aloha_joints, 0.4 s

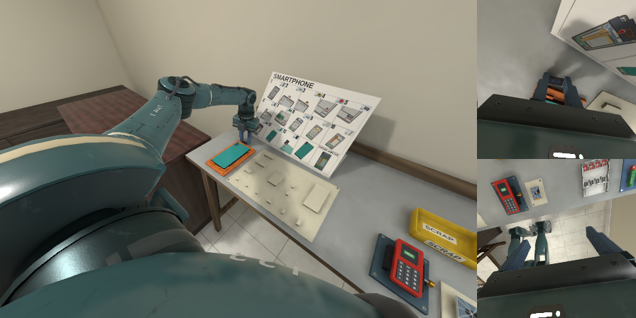R joints 116 77 -85 119 -69 113 -133, 330 -340 259, 0 0 -100, 0 -100 0, 110. L joints 91 46 -114 51 106 -73 14, 570 444 8, 1 0 -100, 20 -98 0, 28. Torso joints 351. Base. Camera 90 55 460, 54 49 -68, 67 -74 0
[1.593, 0.797, -1.989, 0.885, 1.850, -1.268, 0.247, 0.26, 2.018, 1.342, -1.477, 2.078, -1.203, 1.975, -2.324, 1.00, 0.351, 0.000, 0.000, 0.000]

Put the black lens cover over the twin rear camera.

[1.631, 0.807, -1.977, 0.900, 1.844, -1.318, 0.262, 0.23, 2.018, 1.341, -1.477, 2.078, -1.203, 1.975, -2.324, 1.00, 0.350, 0.000, 0.000, 0.000]
